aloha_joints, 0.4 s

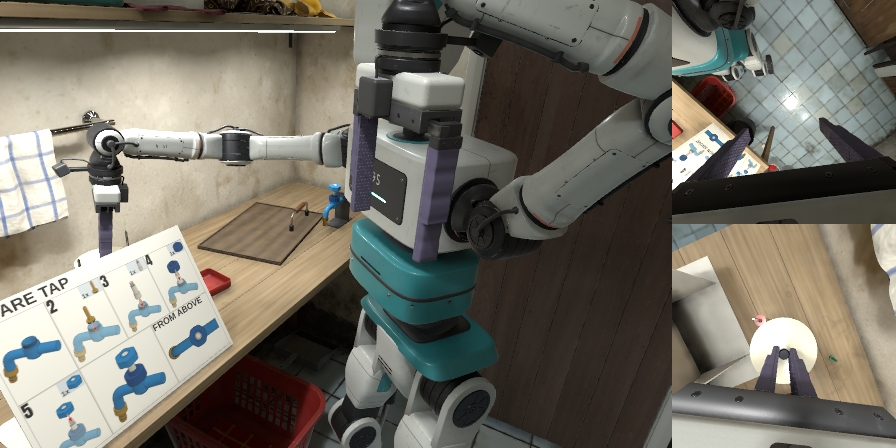R joints 82 38 -67 56 -108 94 12, 631 -356 189, 14 0 -99, 5 -100 0, 18. L joints 2 138 31 98 -35 106 -151, 311 311 497, 0 0 -100, 0 100 0, 128. Torso joints 396. Base. Camera 583 714 707, -41 -81 -41, -90 43 5
[0.037, 2.407, 0.545, 1.707, -0.613, 1.848, -2.627, 1.00, 1.432, 0.656, -1.168, 0.969, -1.877, 1.633, 0.206, 0.14, 0.396, 0.000, 0.000, 0.000]

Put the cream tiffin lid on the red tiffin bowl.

[0.036, 2.407, 0.545, 1.707, -0.613, 1.848, -2.627, 1.00, 1.431, 0.655, -1.169, 0.966, -1.877, 1.632, 0.205, 0.31, 0.396, 0.000, 0.000, 0.000]
